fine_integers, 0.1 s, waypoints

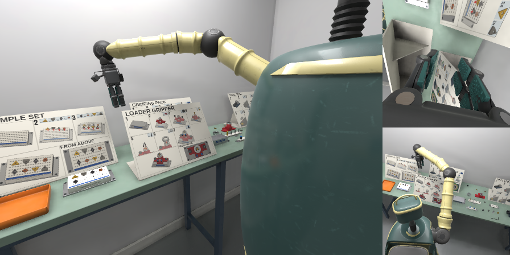R 851 65 1167, -4 -12 -99, 97 -26 -1, 42. Base. Camera 18 419 1276, 67 -69 -28, -72 -69 -2
85132,6487,116729,24356,18697,-1571,4242,0,0,0

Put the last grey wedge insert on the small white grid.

85096,6237,116788,24375,18712,-1543,4242,-8,1,-1556
